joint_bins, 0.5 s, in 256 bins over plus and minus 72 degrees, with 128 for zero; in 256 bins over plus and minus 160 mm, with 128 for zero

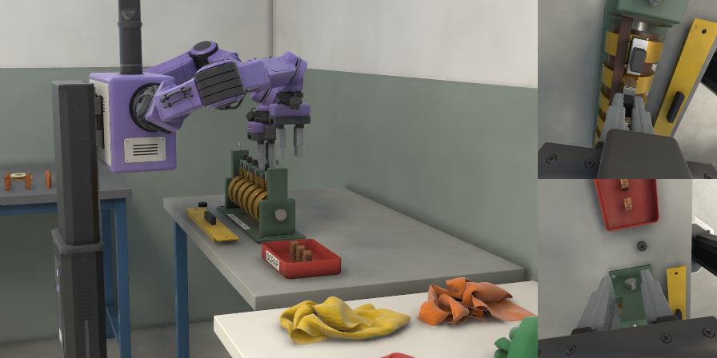R joints 153 75 40 126 -35 -112 -4, 388 -303 1081, 0 0 -100, -100 7 0, 34. L joints 115 5 71 94 -40 -87 13, 413 -72 1013, 0 0 -100, -100 7 0, 12. Torso joints 779. Base. Camera -384 -2103 1356, 36 92 -17, 93 -37 0

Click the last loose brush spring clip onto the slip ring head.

127 128 128 127 128 128 127 94 126 127 127 127 126 130 127 0 128 128 128 128
